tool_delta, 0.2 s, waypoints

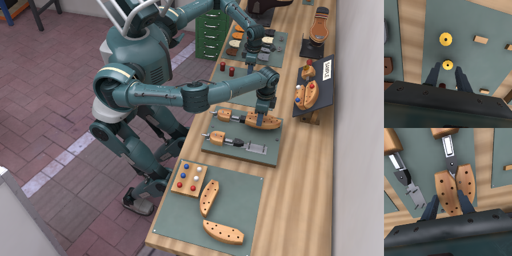R 265 979 939, 0 100 0, 29 0 96, 46. L 269 1016 1281, 0 100 0, -28 0 -96, 37. Base. Camera 1058, 0 74 67, 100 1 0

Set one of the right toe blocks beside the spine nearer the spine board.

R500500506500500500490 B500500500
